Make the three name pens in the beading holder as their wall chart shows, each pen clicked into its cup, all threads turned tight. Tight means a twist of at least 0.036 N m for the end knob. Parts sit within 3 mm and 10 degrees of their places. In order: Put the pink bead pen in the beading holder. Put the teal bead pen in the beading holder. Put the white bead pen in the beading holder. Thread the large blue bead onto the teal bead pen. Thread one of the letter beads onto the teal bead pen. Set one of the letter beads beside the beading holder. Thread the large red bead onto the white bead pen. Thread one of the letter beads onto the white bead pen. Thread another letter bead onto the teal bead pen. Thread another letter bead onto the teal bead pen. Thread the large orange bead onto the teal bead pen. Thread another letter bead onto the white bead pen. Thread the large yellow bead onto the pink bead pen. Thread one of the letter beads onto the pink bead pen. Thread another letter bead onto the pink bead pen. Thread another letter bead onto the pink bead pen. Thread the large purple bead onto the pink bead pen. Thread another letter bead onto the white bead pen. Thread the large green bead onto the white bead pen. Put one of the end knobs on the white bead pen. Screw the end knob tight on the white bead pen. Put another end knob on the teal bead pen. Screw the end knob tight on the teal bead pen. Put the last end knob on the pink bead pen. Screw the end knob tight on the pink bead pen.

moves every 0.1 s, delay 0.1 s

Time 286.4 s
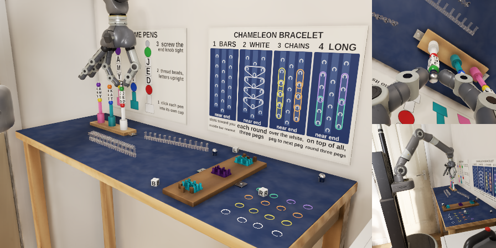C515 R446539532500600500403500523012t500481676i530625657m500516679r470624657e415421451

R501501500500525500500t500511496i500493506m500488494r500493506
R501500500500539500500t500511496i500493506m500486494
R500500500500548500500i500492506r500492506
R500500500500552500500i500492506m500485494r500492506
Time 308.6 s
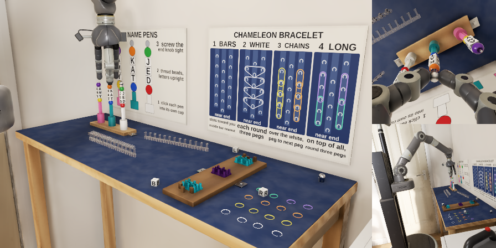C515 R434538544500600500482500598010t500483676i530595676m500516678r470595676e410425458

R500501500500554500500i500499500
R500500500500553500500m500485494
R500500500500553500500
R500501500500553500500
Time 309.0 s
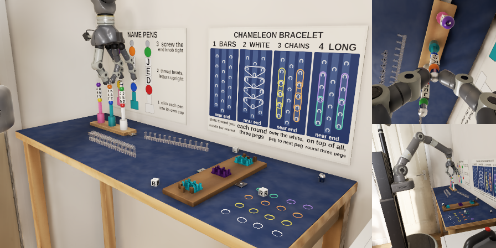C515 R434538544500600500559500580010t500483676i530594676m500516678r470595676e404425460

R500501500500553500500
R500500500500553500500
R500500500500553500500
R500501500500553500500
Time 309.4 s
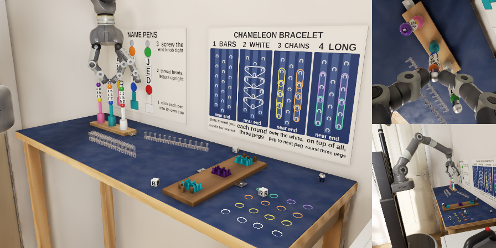C515 R434538544500600500599500511010t500483676i530594676m500516677r470595676e398426462

R501501500500553500500
R501500500500553500500
R501500500500553500500e481507508
R501501500499553500500
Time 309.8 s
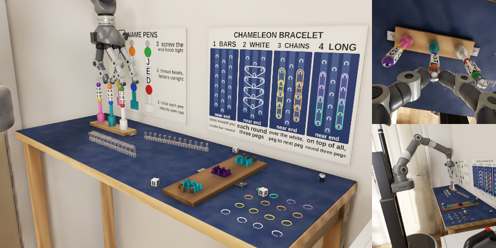C515 R434538544500600500575500434010t500483676i530594676m500516677r470595676e392428465

R500500500499553500500
R501500500500553499500
R501500499500553499500
R501501500500553500500
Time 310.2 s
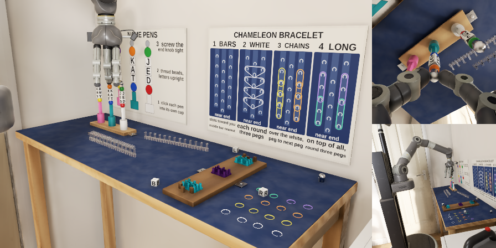C515 R434538544500600500502500400010t500483676i530594676m500516677r470595676e383432468

R501501500500551500500
R501500499500543500500
R500500499500532500500e485511507
R501500499500516500500
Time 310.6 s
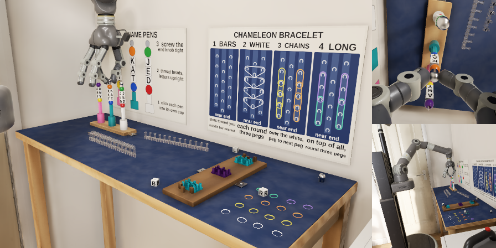C515 R434538544499600500433500426010t500483676i530594676m500516677r470595676e376436471

hold
R501500500500500500500
hold
Rt500507497m500490496
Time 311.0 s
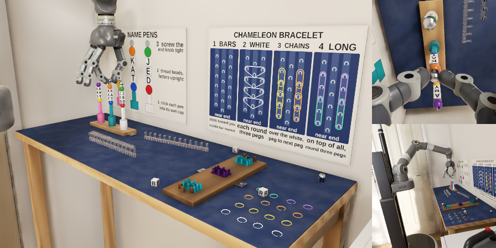C515 R434538544499600501423500437010t500483676i530594676m500516677r470595676e373438473

R500501499t500502499m500496499
Rt500499500m500501500
Rt500498500m500502500
R501499500499498500500t500497500m500503500
R500493500500487500500t500496500m500503500
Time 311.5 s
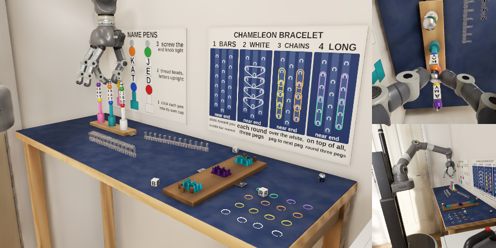C515 R434538544500600500423500436014t500481676i530594676m500518678r470595676e373438472

R500487500500474500500t500496500i500504498m500503500r500504498
R500485499500461500500i500511495m500501500r500511494
R501488500500451500500t500498500i500519490m500501500r500517491
R500494500500447500500i500517490r500516490
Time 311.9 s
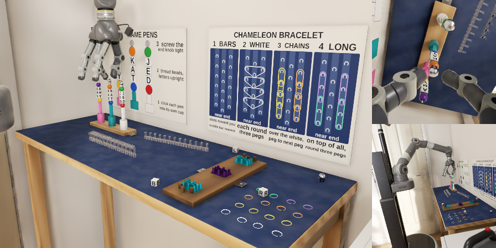C515 R434533544500600500460500408020t500477676i530601673m500521678r470602672e377434470

R500498500500446500500i500515490r500514490
R500500500500446500500i500512491r500513491
R500499500500446501500i500509493r500510493
R498500497500447501500i500506495
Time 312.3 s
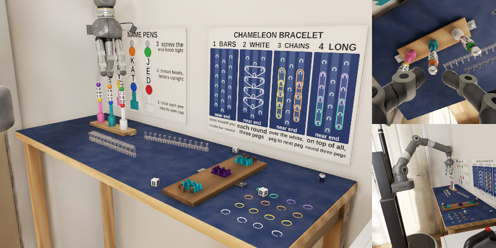C515 R434533544500600500542500409021t500477676i530620661m500521678r470620660e385429466

R496500495500447500500r500502498
R495500494500446500500
R495499495500446500500
R495500495500447500500r500501499
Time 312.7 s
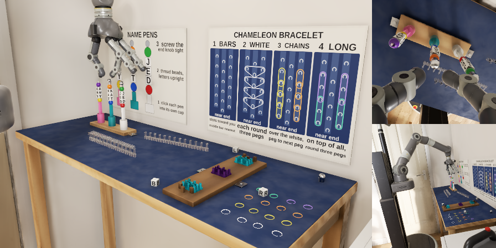C515 R432533542500600499595499470021t500477676i530624657m500521678r470624658e391425461

R495500495500447501500
R497499497500446501500
R499500499500446500500
R500500500500447500500
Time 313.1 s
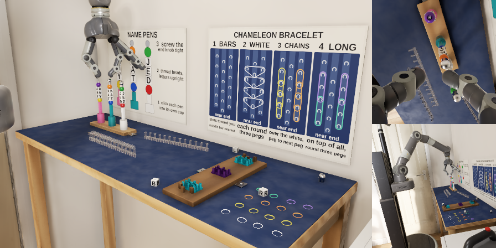C515 R431532540500600500586500551021t500477676i530624657m500521678r470625657e397422457

R500499500500447500500
R500499500500448500500
R500500500500449500500
R502501503500449500500
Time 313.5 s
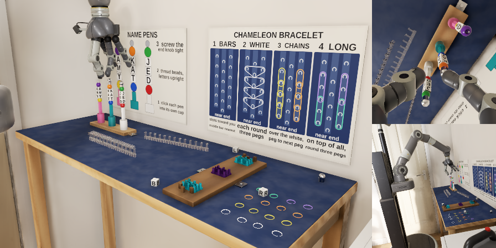C515 R431532540501600500522500598021t500477676i530624657m500521678r470625657e403421455

R506500506500449500500
R507500507500449500500
R506500506500449500500
R504500504500449500500e511505502
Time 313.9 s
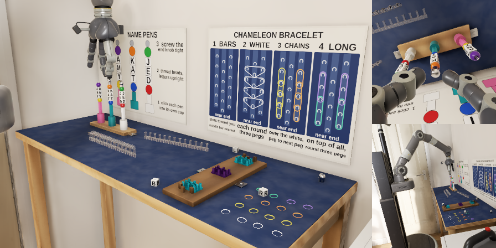C515 R433532543500600501445500584021t500477676i530624657m500521678r470625657e410422455

R503500502499449500500
R501500501500449500500
R501500500500449500500
R500503499500454500500
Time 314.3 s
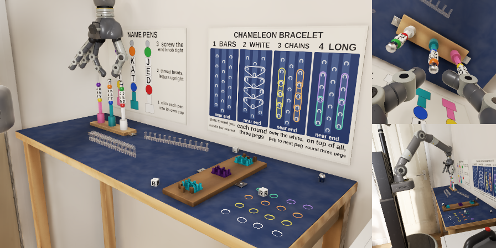C515 R434532544500600500402500519021t500477676i530624657m500521678r470625657e415424455

R500508500500463500500
R500513500500476500500
R500514500500490500500
R500510500
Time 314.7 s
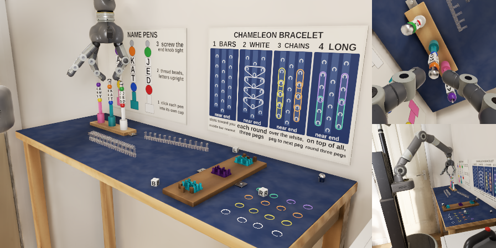C515 R434537544500600500404500471021t500477676i530624657m500521678r470625657e419426455

hold
hold
R500500500
hold
R499501500t500505500m500495500
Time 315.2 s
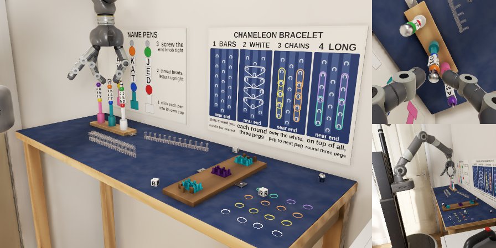C515 R434538544500600500404500471021t500477676i530624657m500521678r470625657e420426456

R499501500
R499501500t500505500
Rt500505500m500495500
Rt500500499m500495500
Rt500502499m500498499
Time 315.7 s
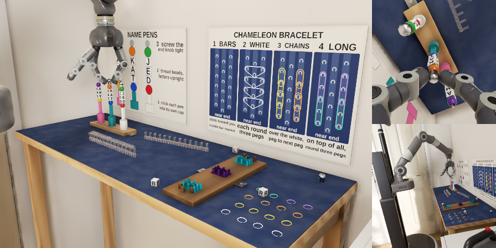C515 R434539544500600500404500471012t500481676i530624657m500516678r470625657e420427456

R500500500500507500500t500506498i500497503m500493497r500497503
R500500500500519500500t500510497i500493506m500489495r500493506
R500500500500533500500t500511496m500487494r500493506
R500500500500544500500i500492506m500486494r500492506
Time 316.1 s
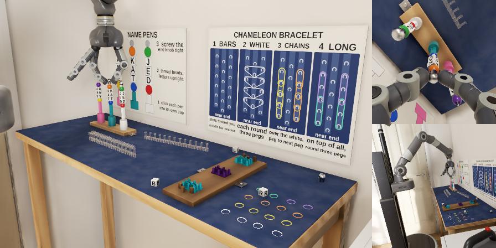C515 R433539544500600500400500491010t500482676i530620661m500515678r470621660e419426456

R499500501500550500500i500492506r500492506
R500499501500553500500i500492506r500492506
R500499500500553500500i500492505r500492505
R500499500500552500500i500492505r500492505
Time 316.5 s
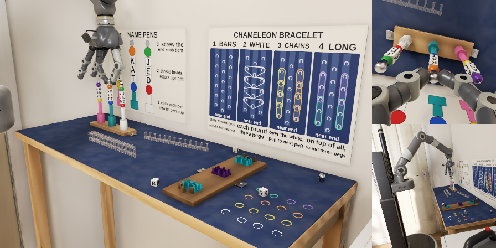C515 R434539544500600500423500564010t500482676i530611668m500515678r470611667e414426458

R500499500500552500500i500492505r500492505
R500500500500552500500i500492505r500492505
R501499500500552499500r500492504
R501499500500553499500
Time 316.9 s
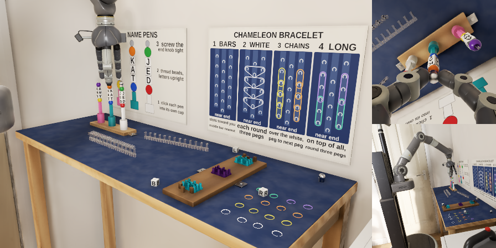C515 R434539544500600500493500600010t500482676i530602674m500515678r470602673e408426459

R500500500500553500500e483500506
R500499499500552500500r500496501
R500499500500552500500
R501500499500553500500
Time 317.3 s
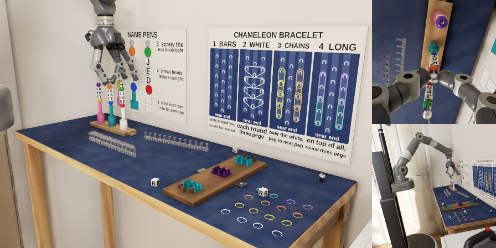C515 R434539544500600499568500573010t500482676i530600675m500515678r470595676e401426462

R501499499500554500500
R500499499500555500500
R500499499500555500500
R500499499500555500500
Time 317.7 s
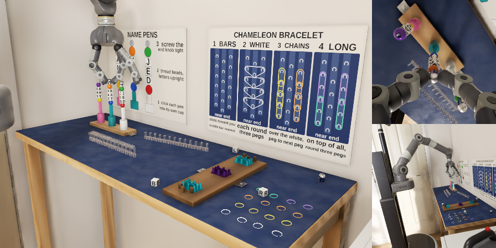C515 R434539544500600499600500498010t500482676i530599675m500515678r470594676e395427464

R500500499500555499500
R500499499500555499500
R499499499500555500500
R499500499500555500500
